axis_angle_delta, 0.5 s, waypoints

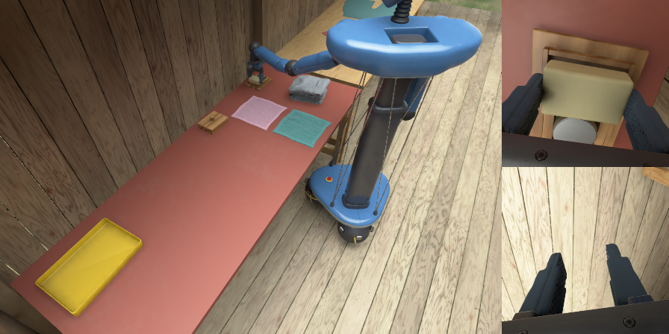R 378 -329 734, 15 -6 -99, 31 95 -1, 44. L 511 667 854, 1 0 -100, 57 82 0, 84. Base. Camera -1462 639 2055, 69 3 -73, 1 -100 -3

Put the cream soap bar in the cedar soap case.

right position: 0.0 0.0 0.0
left position: -0.1 0.1 -0.7; rotation: 0.35 0.62 -0.70 0.7; gripper: 8.0
base: 0.0 0.0 0.0
